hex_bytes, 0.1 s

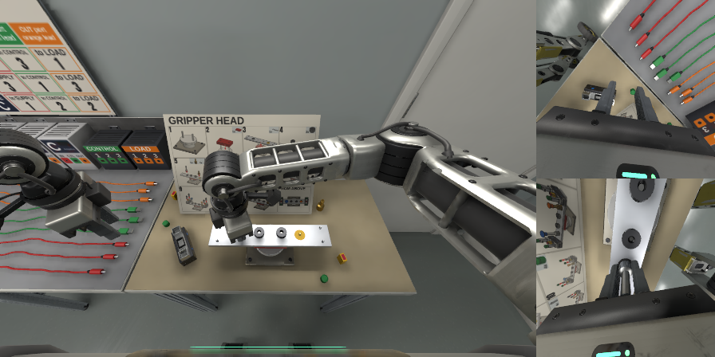R -71 420 193, 0 100 0, 38 0 -92, 21. L -350 371 183, 0 100 0, -54 0 84, 34. Base. Head 0 49. Camera 1360, 0 75 66, 100 0 0

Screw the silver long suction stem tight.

800800800800800800FFD800800800800800800B0A800800800800800
